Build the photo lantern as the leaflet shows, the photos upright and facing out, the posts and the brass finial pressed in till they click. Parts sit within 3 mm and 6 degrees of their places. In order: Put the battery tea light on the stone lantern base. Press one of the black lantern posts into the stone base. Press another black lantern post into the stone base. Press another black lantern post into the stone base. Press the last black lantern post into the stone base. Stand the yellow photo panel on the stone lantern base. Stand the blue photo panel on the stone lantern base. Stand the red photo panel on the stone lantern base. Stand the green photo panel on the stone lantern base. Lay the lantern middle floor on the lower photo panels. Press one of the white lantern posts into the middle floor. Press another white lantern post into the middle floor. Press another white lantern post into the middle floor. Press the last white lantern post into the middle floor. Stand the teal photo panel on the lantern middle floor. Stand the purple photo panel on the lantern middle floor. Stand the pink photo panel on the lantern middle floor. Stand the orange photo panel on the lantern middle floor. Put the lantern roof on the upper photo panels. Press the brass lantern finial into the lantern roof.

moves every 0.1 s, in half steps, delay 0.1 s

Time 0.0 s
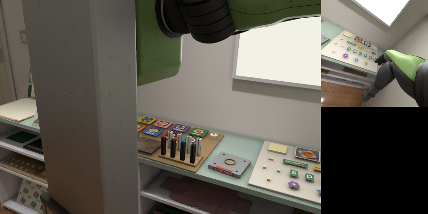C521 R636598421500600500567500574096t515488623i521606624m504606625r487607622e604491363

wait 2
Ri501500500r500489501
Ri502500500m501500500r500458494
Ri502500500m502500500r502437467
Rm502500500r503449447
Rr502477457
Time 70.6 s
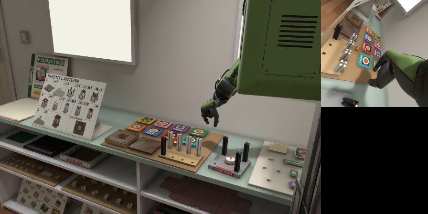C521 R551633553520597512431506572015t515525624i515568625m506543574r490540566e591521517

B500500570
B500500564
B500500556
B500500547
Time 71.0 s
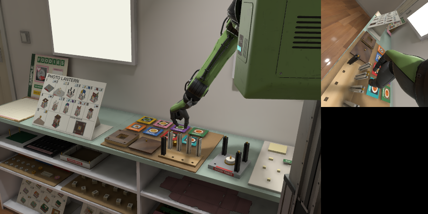C521 R520633545518597516418506557015t515525624i515568625m506543574r490540566e567521518

R502502501 B500500537
B500500526
B500500514
R503500500
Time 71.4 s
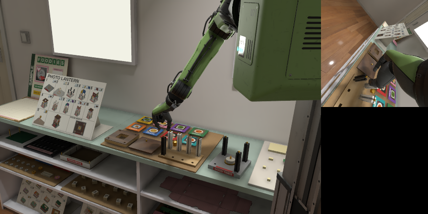C521 R506633539516597517413506549015t515525624i515568625m506543574r490540566e558522517

hold
hold
hold
hold
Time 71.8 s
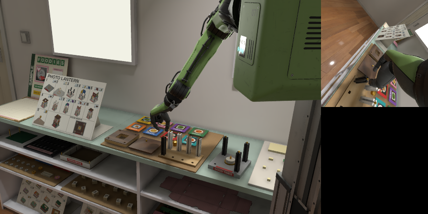C521 R505633538516597517412506548015t515525624i515568625m506543574r490540566e557521516

R507510503499500502500
R513524506499500504500
R515538504501498506500
R510544503501498506500
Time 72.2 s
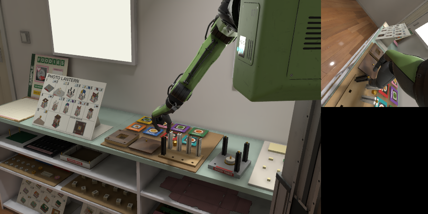C521 R507638539514598517412504548015t515525624i515568625m506543574r490540566e564529514

R504542501501498506500
R500534500
R497528498
R497522498502500501500
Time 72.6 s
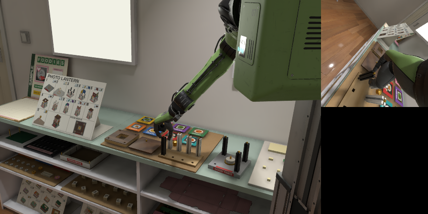C521 R508645539511598518412502547015t515525624i515568625m506543574r490540566e569541508

R497512500
hold
hold
R500500500t500504500i500498500
hold
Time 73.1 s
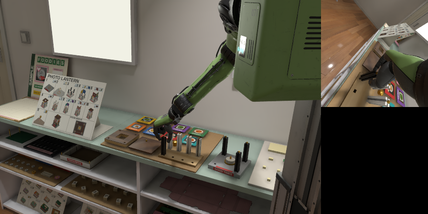C521 R507647539511598518412501547015t515525624i515568625m506543574r490540566e570543507

Rt500504500
Rt500504500i500498500
hold
Rt500503500i500497500
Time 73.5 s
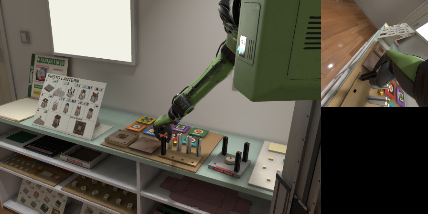C521 R508647539511598518412501547009t515531624i516566625m506543574r490540566e570543507

Rt500503500
Rt500503500i500497500
Rt500504500
Rt500501500i499500500
Rt500503499i500498499m500500498r500500498
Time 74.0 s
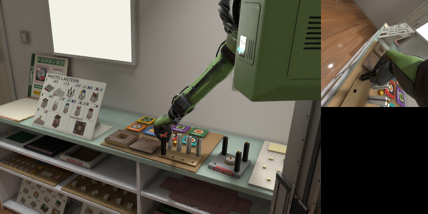C521 R508647539511598518412501547005t515534625i516564625m506543574r490540566e570543507

Ri500497499m500500497r500500497
Rt500504499i501495499m500500497
Rm500500497r500500497
Rm500500497r500501498
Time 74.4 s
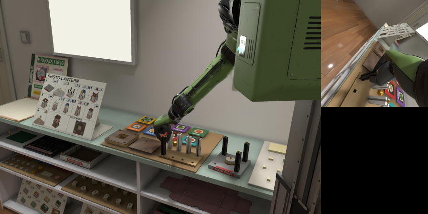C521 R508647539511598518412501547005t515534624i516563625m506544571r490540563e570543507

Rr500501498
Ri500497500
hold
hold
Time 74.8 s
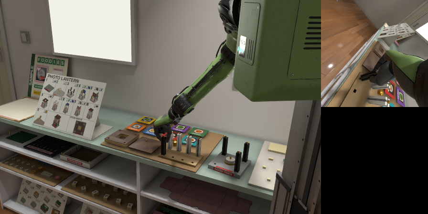C521 R508647539511598518412501547005t515534624i516563625m506544569r490541561e570543507

hold
R498486499
R497472498498500499500
R491464485498494496500t500505499i500495499m500500499
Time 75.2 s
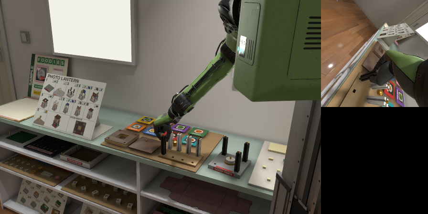C521 R507644539511598518412502547004t515534624i515564626m506544569r490541561e569539509

R485464468499488494500r500500499
R473466435501478493500i501494498
R464468404501468493500
R463476386499464494500t501506498
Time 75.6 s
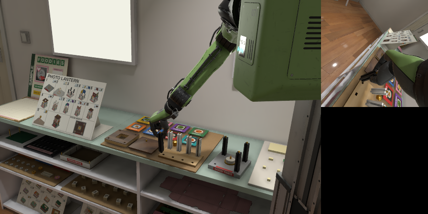C521 R502637526513597520406506532004t515534625i516563625m506544568r490541560e564530513

R468482377498464499500
R473486376498468503500
R477488382495470506500
R482490404495476506500
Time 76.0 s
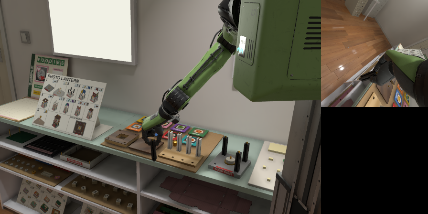C521 R496634501506598521400505508004t515534624i516563625m506544568r490541560e568537510

R487492433496484505500
R492496465498492503500
R497500488
hold
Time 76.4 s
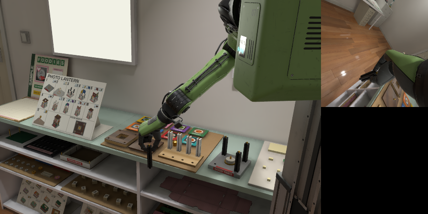C521 R494633491502598520400502501004t515534624i516563625m506544568r490541560e571541508

hold
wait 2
B500500497
B500500488
B500500474
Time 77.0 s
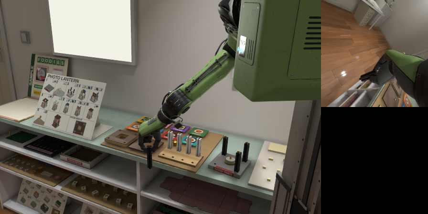C521 R494633492502598520400502501004t515534624i516563625m506544568r490541560e573541508

R502500501 B500500460
B500500448
R502500501 B500500438
R502500501 B500500431
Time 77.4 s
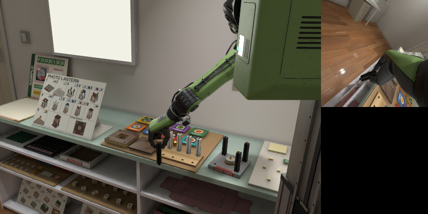C521 R507633501505598519401502514004t515534624i516563625m506544568r490541560e589541507

B500500426
B500500424
B500500425
B500500428
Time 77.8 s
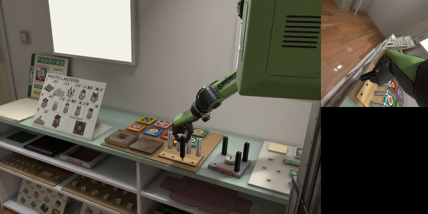C521 R533633514509598518406502535004t515534624i516563625m506544568r490541560e614541501

B500500434
B500500442
B500500453
R498498498 B500500465
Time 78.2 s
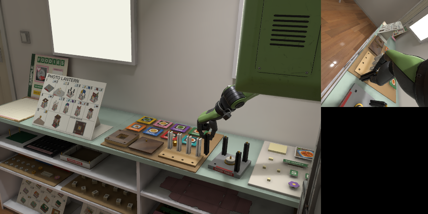C521 R556633520512598516415502552004t515534624i516563625m506544568r490541560e632541493

B500500478
hold
R498500500
hold
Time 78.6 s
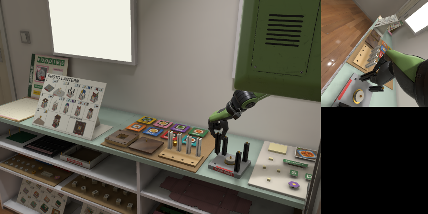C521 R563633520513598515418502557004t515534624i516563625m506544568r490541560e636541491

hold
hold
R500502500
R496518500502500500500
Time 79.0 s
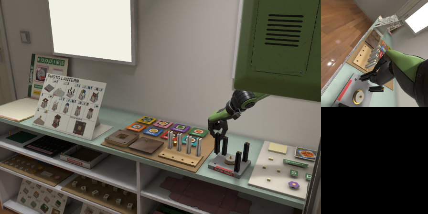C521 R563633520513598515418502557004t515534624i516563625m506544568r490541560e636541491

R494536498504498502500t501505499i500495499
R494546498
R496546498502500502500
R498530498
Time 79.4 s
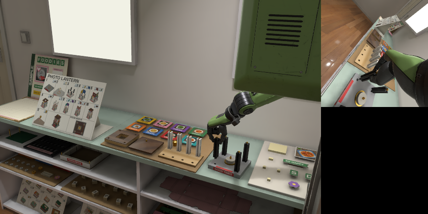C521 R562641520512598517417500556004t515534624i515563625m506544568r490541560e635553480

R498510500
hold
hold
hold
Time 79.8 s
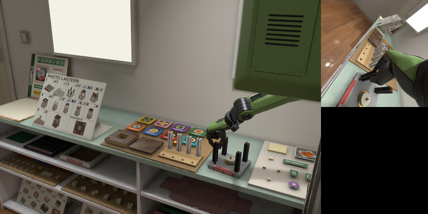C521 R562643520511598517417500556004t515534624i515563625m506543568r490541560e635555479

hold
hold
R502500500
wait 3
R502500498500496500500
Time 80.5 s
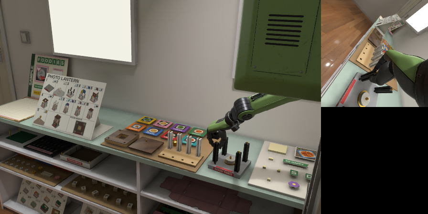C521 R562643520511598517417500556004t515534624i515563625m506544568r490541560e635554479

R504502498
R504504498500496500500
R500506498
hold
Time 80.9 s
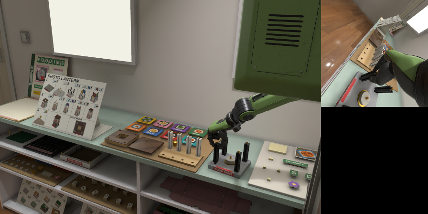C521 R563644520511598518416500554004t515534624i515563625m506543568r490541560e635554479

R500504500
R500506500
R500506500
hold
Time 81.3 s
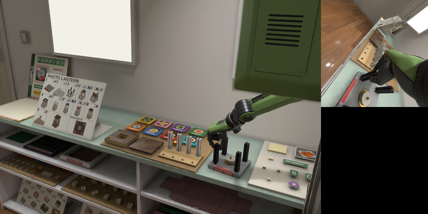C521 R563645520511598518416499554004t515534624i515563625m506543568r490541560e635555478

hold
R500502500
Rt500504499
R500500500
R498494500
R498488500498500502500
